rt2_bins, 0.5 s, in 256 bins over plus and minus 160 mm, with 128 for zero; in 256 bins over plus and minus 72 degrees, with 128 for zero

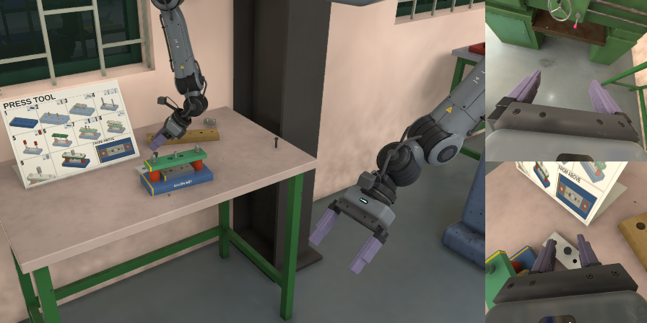R 280 -515 88, 48 -53 -70, -74 -68 1, 43. L 527 377 259, 73 -13 -67, -18 -98 0, 94. Base. Camera 1185 748 854, -64 -60 -48, -69 73 1

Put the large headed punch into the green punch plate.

0 127 129 127 128 128 128 139 128 128 128 128 128 128 0 128 128 128
